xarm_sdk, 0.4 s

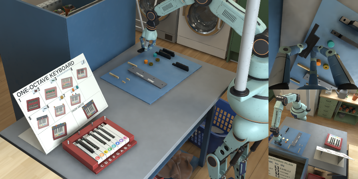R 645 215 61, 19 4 -98, -96 -18 -19, 12, tips 0 -29 147, 6 4 146, -5 4 146. Base. Camera -872 1400 1140, 66 -47 -59, -58 -82 1
arm.set_servo_cartesian([645.4, 215.4, 60.8, -168.8, 0.1, -79.5])
arm.set_gripper_position(72)
arm.move_thumb(0.0, -28.8, 146.7)
arm.move_index(5.7, 3.8, 145.8)
arm.move_middle(-5.4, 3.6, 145.6)
base.move(0.0, 0.0, 0.0)

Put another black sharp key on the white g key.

arm.set_servo_cartesian([644.8, 216.5, 61.0, -168.7, 0.0, -79.5])
arm.set_gripper_position(0)
arm.move_thumb(0.0, -16.2, 142.4)
arm.move_index(-7.3, -4.5, 136.8)
arm.move_middle(7.3, -3.8, 136.8)
base.move(-21.5, 32.8, 1.2)
